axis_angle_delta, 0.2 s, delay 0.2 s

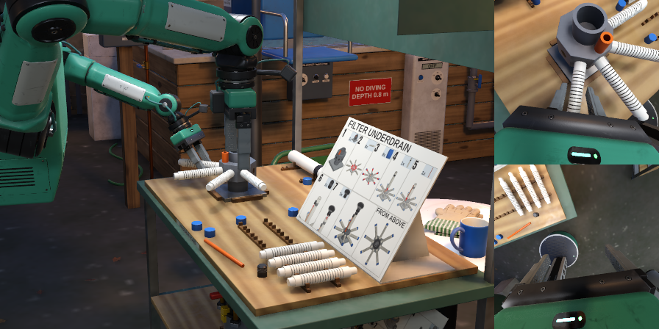R 460 -350 354, 0 0 -100, 0 -100 0, 110. L 517 477 92, 46 -33 -83, -57 -82 1, 38. Base. Camera 231 -1577 698, 19 94 -28, 98 -20 -1

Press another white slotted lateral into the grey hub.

right position: -0.1 0.0 0.0; rotation: -0.30 -0.95 0.00 0.1
left position: -1.3 0.5 2.5; rotation: 0.21 0.16 0.96 0.8
base: 0.0 0.0 0.0
